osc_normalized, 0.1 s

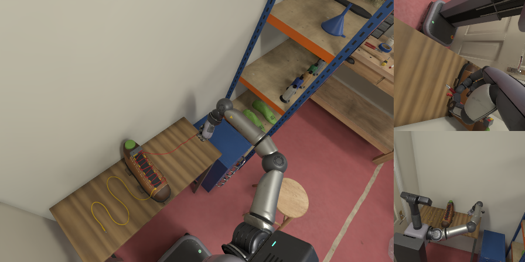R 507 -368 207, 58 12 -81, -66 65 -38, 0, tips 15 33 90, 16 46 91, 5 38 54, -8 35 48. Base. Camera 251 88 1043, 27 -46 -84, -68 -71 17

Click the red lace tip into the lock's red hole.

[-0.002, -0.045, 0.067, 0.034, -0.069, -0.038, 1.00, 0.000, 0.000, 0.000, 0.000, 0.000, 0.000, 0.000, 0.000, 0.000, 0.000, 0.000, 0.000, 0.000, 0.000, 0.000]
